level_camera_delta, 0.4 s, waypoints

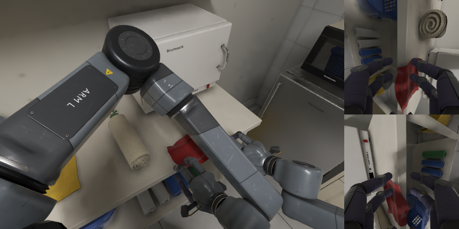R 218 595 375, -42 58 70, 30 81 -50, 44, tips 22 -32 176, 22 31 176, -22 31 176, -22 -32 176. L 44 597 271, -42 58 70, -29 -82 50, 44, tips 22 31 176, 22 -32 176, -22 -32 176, -22 31 175. Head 14 47. Camera 605, 0 73 68, 100 0 0

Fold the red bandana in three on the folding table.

R499500502500500500501i500500500m500500500r500500500 L498501501500500500501t500500500i500500500m500500500r500500500
